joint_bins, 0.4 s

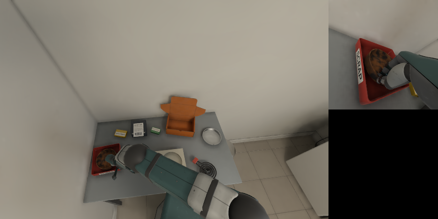R joints -74 93 66 -21 0, 215 606 845, 2 8 -100, 27 96 8, 0, tips 15 41 123, 21 52 126, 4 53 125. Torso joints 935. Base. Camera 11 192 1878, 57 15 -80, 26 -97 0

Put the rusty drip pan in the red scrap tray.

128 133 114 152 128 0 128 128 128 128 128 128 128 128 128 128 128 128 128
